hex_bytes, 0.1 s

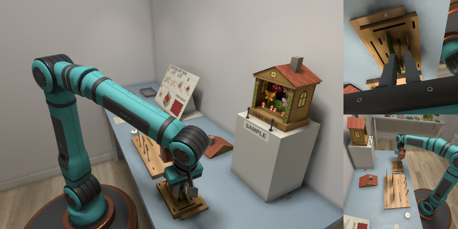R 8 526 515, -13 95 27, -91 0 -42, 15. Camera 587, -2 44 90, 100 3 0

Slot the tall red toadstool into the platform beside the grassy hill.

7DF800795800800800DE2
